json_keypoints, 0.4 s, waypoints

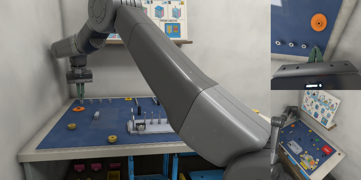R 511 591 848, 15 10 -98, -57 82 0, 4. Base. Camera -165 143 1074, 94 25 -25, 26 -97 0
{"arm": {"points": [493.7, 578.6, 965.9, 517.9, 581.2, 847.8, 504.4, 600.6, 847.8]}, "base": [0.0, 0.0, 0.000]}

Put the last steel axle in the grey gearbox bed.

{"arm": {"points": [491.5, 567.7, 990.9, 514.6, 571.8, 872.8, 503.2, 588.1, 872.8]}, "base": [-0.2, 0.4, -0.001]}
